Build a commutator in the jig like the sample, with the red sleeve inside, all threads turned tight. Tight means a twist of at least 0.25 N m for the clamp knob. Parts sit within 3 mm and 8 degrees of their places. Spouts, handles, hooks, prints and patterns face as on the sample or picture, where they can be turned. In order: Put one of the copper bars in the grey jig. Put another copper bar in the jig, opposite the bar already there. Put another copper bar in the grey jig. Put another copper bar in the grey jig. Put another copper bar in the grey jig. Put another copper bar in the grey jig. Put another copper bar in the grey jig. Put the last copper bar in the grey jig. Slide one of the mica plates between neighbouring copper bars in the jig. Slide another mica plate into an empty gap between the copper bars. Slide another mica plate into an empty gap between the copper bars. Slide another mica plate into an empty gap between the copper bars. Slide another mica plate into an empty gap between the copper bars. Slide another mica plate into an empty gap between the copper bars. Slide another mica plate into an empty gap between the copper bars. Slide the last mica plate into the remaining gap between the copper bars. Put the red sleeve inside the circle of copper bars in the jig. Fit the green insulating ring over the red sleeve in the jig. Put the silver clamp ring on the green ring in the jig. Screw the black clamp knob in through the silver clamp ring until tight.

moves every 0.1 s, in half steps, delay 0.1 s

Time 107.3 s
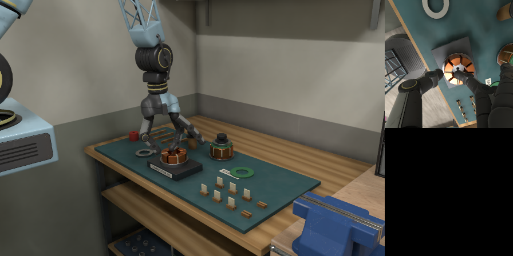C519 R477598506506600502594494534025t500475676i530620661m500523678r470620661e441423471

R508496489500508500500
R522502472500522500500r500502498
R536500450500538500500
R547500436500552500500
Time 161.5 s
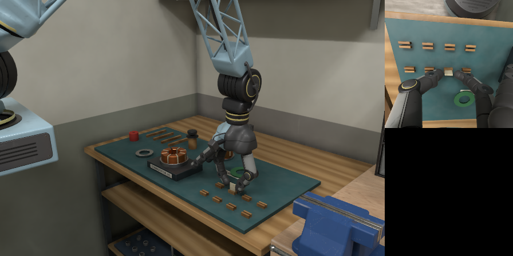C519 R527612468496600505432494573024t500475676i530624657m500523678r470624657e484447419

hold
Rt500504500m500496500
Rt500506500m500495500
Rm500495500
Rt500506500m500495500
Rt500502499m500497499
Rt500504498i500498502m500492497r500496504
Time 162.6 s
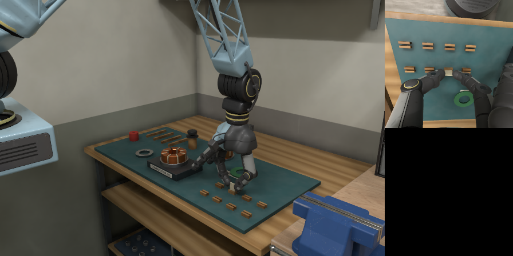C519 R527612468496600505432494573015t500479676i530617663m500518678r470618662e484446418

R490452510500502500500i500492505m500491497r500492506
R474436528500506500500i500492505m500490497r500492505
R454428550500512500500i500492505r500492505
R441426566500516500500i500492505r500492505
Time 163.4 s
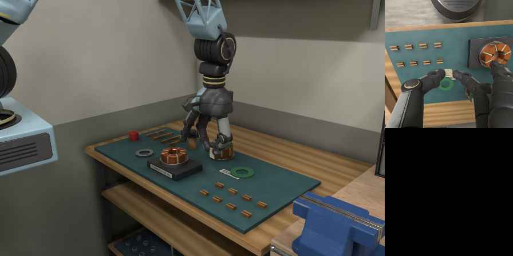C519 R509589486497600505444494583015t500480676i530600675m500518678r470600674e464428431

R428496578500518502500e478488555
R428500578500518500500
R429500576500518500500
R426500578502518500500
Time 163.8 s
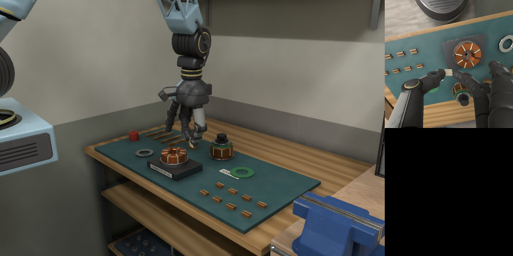C519 R495589502498600505456495590015t500480676i530599675m500518678r470600675e459425443

R436510567502514502500
R452528552500510502500
R470534531500508500500
R487522514
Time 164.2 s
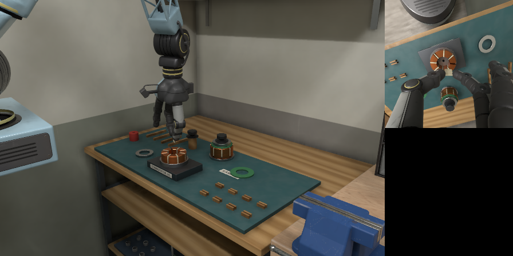C519 R483591514498600505464494593015t500480676i530599675m500518678r470600675e456426452

R496504501
hold
hold
hold
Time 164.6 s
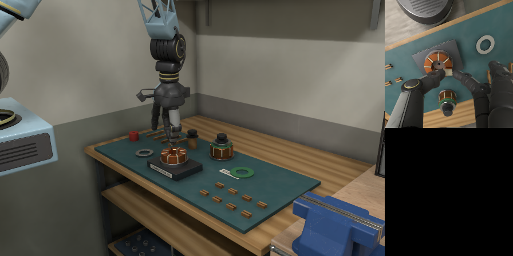C519 R482594515498600506466494594015t500480676i530599675m500518678r470600675e457427455

hold
hold
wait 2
R500504500500502502500
R500508500502502502500
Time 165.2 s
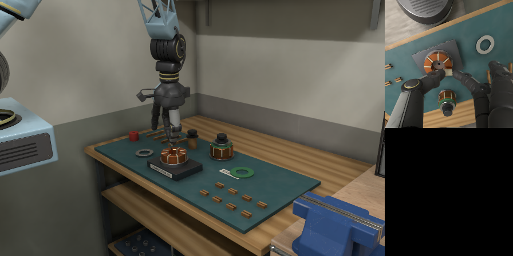C519 R482594515498600506466494594015t500480676i530599675m500518678r470600675e457427455

R500512500502502502500
R500512500502502502500
R500512500
R500512500
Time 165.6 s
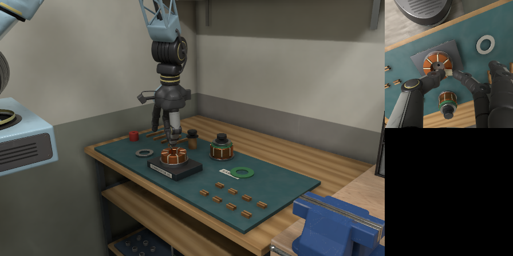C519 R482596515496600507468493594015t500480676i530599675m500518678r470600675e459429456

R498514500
R498516500
R500518500
R500518500
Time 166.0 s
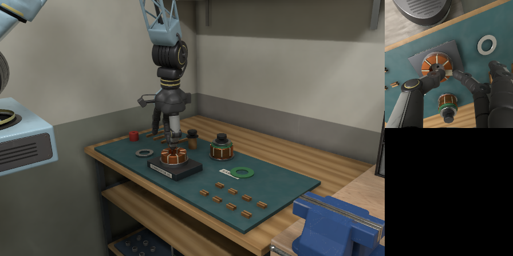C519 R481599515496600507468492594015t500480676i530599675m500518678r470600675e461431457

R500514500
R500512500
R500510500
R500508500
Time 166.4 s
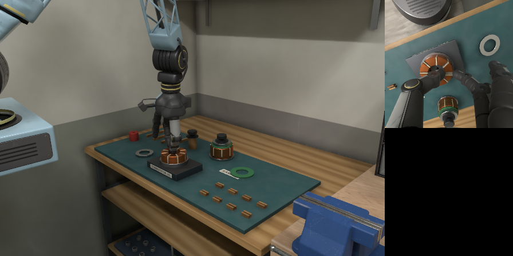C519 R482602515496600507468492594015t500480676i530599675m500518678r470600675e462432459

R500504500
hold
hold
Rt500503499m500495498
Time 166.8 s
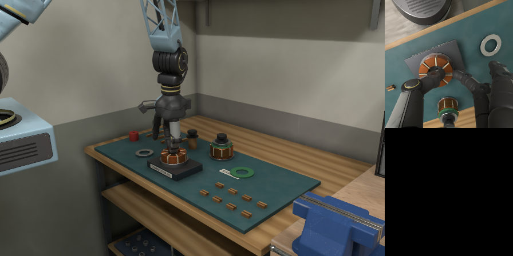C519 R481603515496600507468492594015t500480676i530599675m500518678r470600675e463432460

Rt500499500m500499500
Rm500501500
Rt500499500
Rt500499500m500501500
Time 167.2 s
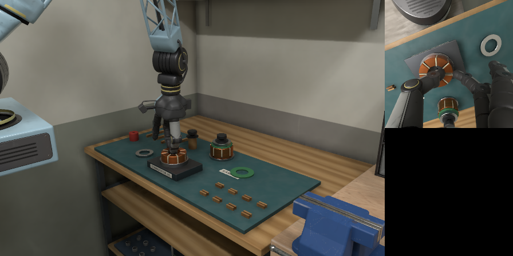C519 R482603515496600507468492594018t500479676i530599675m500520679r470600675e463432460

Rt500499500m500501500
Rt500495500i500502499m500505500r500502499
Rt500492500i500513492m500508500r500513492
Rt500489500i500515491m500510500r500519488
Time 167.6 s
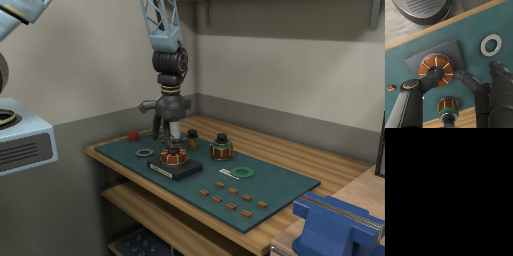C519 R482603515496600507468492594023t500476676i530600675m500522679r470600674e463432460

Rt500490500i500514491m500509500r500518488
Ri500512491m500506499r500511491
Ri500510491r500508493
Ri500510492
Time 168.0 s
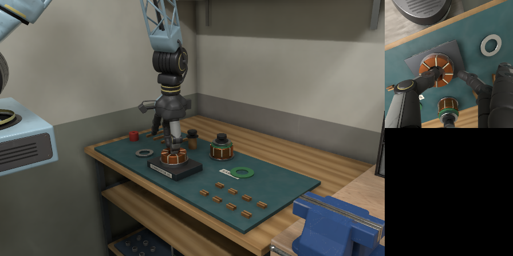C519 R482603515496600507468492594043t500466676i530616664m500532678r470618663e463432460

Ri500509492r500508493
R500492500i500508493r500505496
R500476500i500505496r500505496
R500464500r500502498
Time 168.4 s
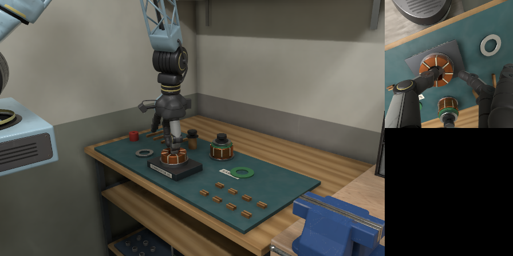C519 R482602515496600507468492594044t500465676i530623659m500533678r470623658e462432459

R500460500i500501499
R492470513500492500500r500501499
R480484533500476500500r500503497
R463496556500458500500
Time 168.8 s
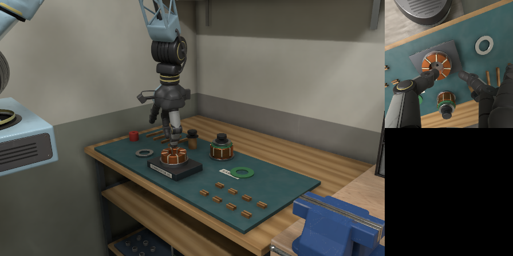C519 R480595518496600507461492592044t500465676i530625657m500533678r470622659e459428456

R451502576498444500500
R445500587498438500500
R440500591498434500500
R440500591500434498500
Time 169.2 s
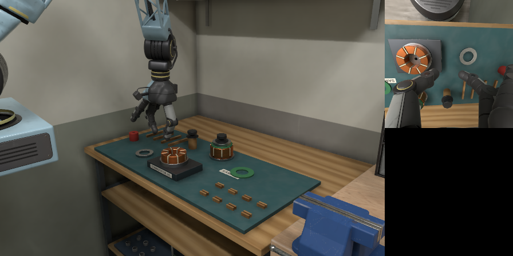C519 R469595535494600503427494568044t500465676i530625657m500533678r470623659e460433465

R443500589500434498500
R441500589500434498500
R442500591500434498500
R440500591502434498500
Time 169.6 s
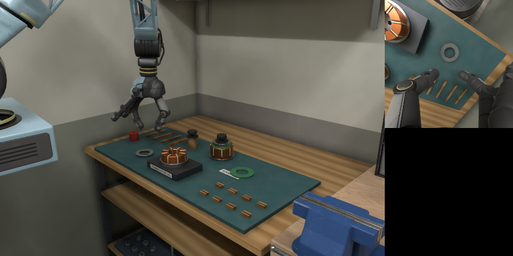C519 R457595553495600500404495527044t500465676i530625657m500533678r470623659e462439476

R440500591502434498500
R443510589502436498500e514552558
R443528589502436498500
R449544578502442500500
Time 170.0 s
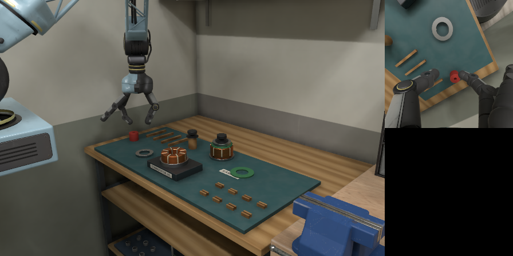C519 R445597571497600499402496481044t500465676i530625657m500533678r470623659e464450488

R458548561502456500500
R475536536502472498500
R489518514
hold
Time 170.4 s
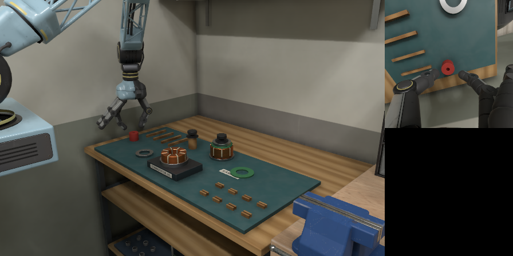C519 R439604580497600498409497459044t500465676i530625657m500533678r470623659e464459497

hold
hold
hold
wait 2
R502510498
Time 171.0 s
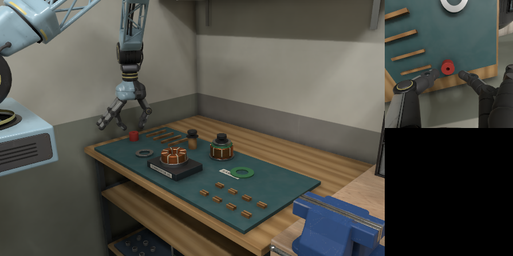C519 R439604579497600499409497459044t500465676i530625657m500533678r470623659e464458497

R502518498
R504526499
R502524498
R502520498
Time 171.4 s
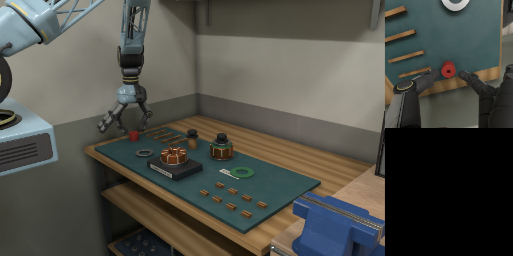C519 R440609579497600499409497459044t500465676i530625657m500533678r470623659e465461499

R500512498
R500506500
hold
hold
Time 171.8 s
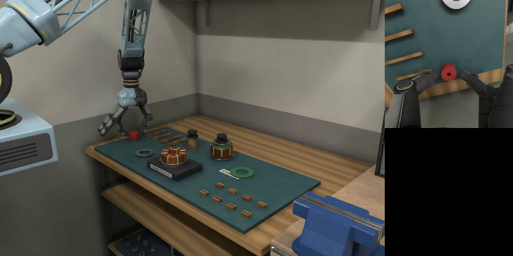C519 R440611579497600499409497459044t500465676i530625657m500533678r470623659e465462500

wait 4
Rt500505499m500497500r500502498
Rt500506499m500496500
Rm500496500
Rt500505500m500496500
Rt500504500m500496500
